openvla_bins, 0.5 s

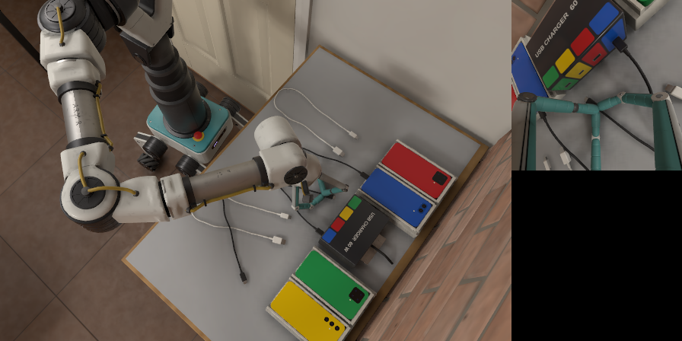R 185 71 1003, 49 45 75, -81 -9 58, 0, tips 0 -3 164, 8 2 166, -8 2 166. Camera 955, -6 -36 -93

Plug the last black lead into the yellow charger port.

124 129 108 130 139 157 0 128 128 128 128 128 128 128 128 128
